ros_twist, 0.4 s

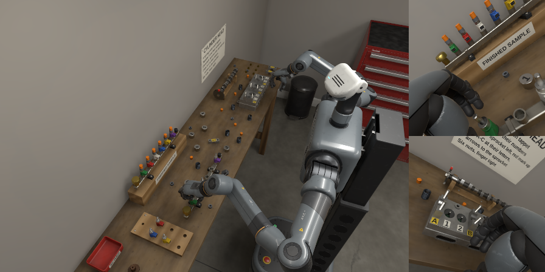R 342 -522 160, 1 1 -100, 92 -40 0, 36, tips 17 21 123, 26 73 125, 6 73 124, -13 40 66. L 524 297 100, 10 -3 -99, -99 3 -10, 41, tips 16 -16 124, 26 -74 125, 6 -74 125, -13 -41 61. Base. Camera 211 963 1194, 26 -66 -71, -93 -36 0

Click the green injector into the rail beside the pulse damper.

right_twist: {linear: {x: 0.000, y: 0.000, z: 0.000}, angular: {x: 0.00, y: 0.00, z: 0.00}}
right_gripper: {position: 0.036}
right_thumb: {thumb_x: 0.000, thumb_y: 0.000, thumb_z: 0.000}
right_index: {index_x: 0.000, index_y: 0.000, index_z: 0.000}
right_middle: {middle_x: 0.000, middle_y: 0.000, middle_z: 0.000}
right_ring: {ring_x: 0.000, ring_y: 0.000, ring_z: 0.000}
left_twist: {linear: {x: 0.080, y: 0.000, z: 0.042}, angular: {x: 0.07, y: 0.46, z: -0.06}}
left_gripper: {position: 0.039}
left_thumb: {thumb_x: 0.001, thumb_y: -0.003, thumb_z: 0.000}
left_index: {index_x: 0.000, index_y: 0.000, index_z: 0.000}
left_middle: {middle_x: 0.000, middle_y: 0.000, middle_z: 0.000}
left_ring: {ring_x: 0.001, ring_y: 0.000, ring_z: 0.006}
cmd_vel: {linear: {x: 0.000, y: 0.000}, angular: {z: 0.000}}
